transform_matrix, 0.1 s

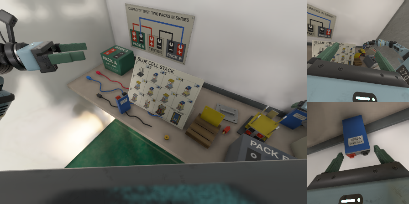R 444 -769 131, 48 -47 -74, 71 71 1, 93. L 456 192 455, 32 -94 -7, -92 -33 23, 110. Base. Camera 96 -3 635, 66 -2 -76, -4 -100 0
right matrix: -0.520 0.707 0.480 0.444 0.531 0.707 -0.467 -0.769 -0.669 0.012 -0.743 0.131; gripper: 0.093
left matrix: 0.238 -0.917 0.320 0.456 0.012 -0.327 -0.945 0.192 0.971 0.228 -0.067 0.455; gripper: 0.110
base: 0.000 0.000 0.000

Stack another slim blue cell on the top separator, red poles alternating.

right matrix: -0.466 0.706 0.533 0.442 0.480 0.708 -0.518 -0.768 -0.743 0.014 -0.669 0.132
left matrix: 0.238 -0.917 0.320 0.455 0.012 -0.327 -0.945 0.192 0.971 0.228 -0.067 0.455
